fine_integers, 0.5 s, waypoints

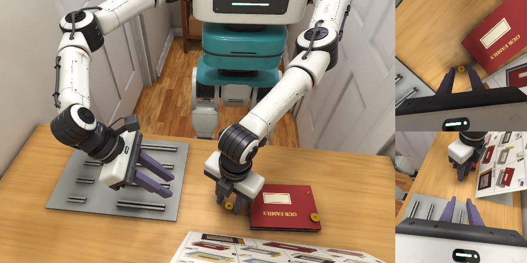R 586 -186 111, -2 57 -82, 100 4 0, 34. L 580 -31 21, 0 0 -100, 52 85 0, 40. Base. Camera 902 -75 686, -65 -7 -76, -8 100 -2
58585,-18605,11110,-18274,-19067,-5810,3355,57999,-3139,2067,-8522,-30200,-7,3972,0,0,0

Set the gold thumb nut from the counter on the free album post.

58587,-18609,11113,-18273,-19065,-5814,3355,58079,-3073,1350,-8519,-30228,-25,3972,-14,5,2
